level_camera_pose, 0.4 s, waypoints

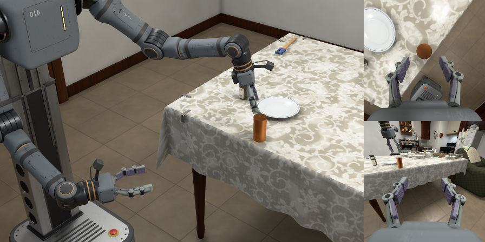R -147 967 1192, 96 0 29, 29 0 -96, 80. L 222 936 1555, 30 95 -3, -9 0 -100, 74. Camera 1088, -2 54 84, 100 4 0
R463742548596500529529500404080 L555734639530595497491500400074

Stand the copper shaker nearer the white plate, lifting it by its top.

L556737639529596497490500400074
